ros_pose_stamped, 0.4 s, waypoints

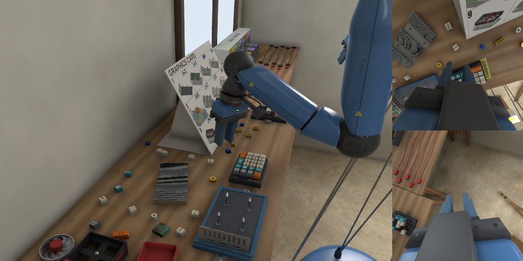R 411 -398 191, 50 -27 -82, -48 -88 0, 28. L 359 313 99, 15 4 -99, -4 -100 -5, 28. Base. Camera -238 895 564, 69 -56 -47, -63 -78 0
right_pose: {position: {x: 0.4113, y: -0.3980, z: 0.1914}, orientation: {x: 0.926, y: -0.235, z: 0.287, w: 0.073}}
right_gripper: {position: 0.0275}
left_pose: {position: {x: 0.3585, y: 0.3129, z: 0.0993}, orientation: {x: -0.997, y: 0.020, z: -0.073, w: 0.022}}
left_gripper: {position: 0.0283}
base: {forward: 0.0000, left: 0.0000, turn_left: 0.000}

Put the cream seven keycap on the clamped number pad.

right_pose: {position: {x: 0.4113, y: -0.3979, z: 0.1914}, orientation: {x: 0.926, y: -0.235, z: 0.287, w: 0.073}}
left_pose: {position: {x: 0.2792, y: 0.4552, z: 0.0970}, orientation: {x: -0.982, y: -0.177, z: -0.048, w: 0.042}}
